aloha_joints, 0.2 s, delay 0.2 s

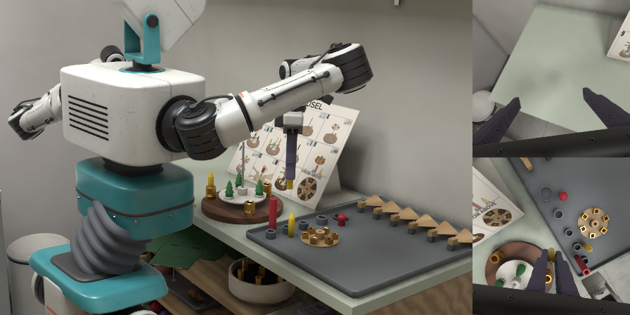R joints 116 29 -110 102 111 -79 112, 436 -109 136, 0 0 -100, -71 -70 0, 14. L joints -19 64 47 133 -114 103 -142, 371 474 159, 47 17 -87, 34 -94 0, 128. Torso joints 305. Base. Camera -684 -1168 618, 64 72 -28, 75 -66 2
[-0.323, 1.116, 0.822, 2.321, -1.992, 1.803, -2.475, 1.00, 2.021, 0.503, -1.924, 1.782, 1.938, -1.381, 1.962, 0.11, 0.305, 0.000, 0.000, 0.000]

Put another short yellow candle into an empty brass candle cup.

[-0.322, 1.116, 0.823, 2.320, -1.991, 1.802, -2.476, 1.00, 1.961, 0.219, -1.887, 1.472, 1.979, -1.393, 1.946, 0.08, 0.305, 0.000, 0.000, 0.000]
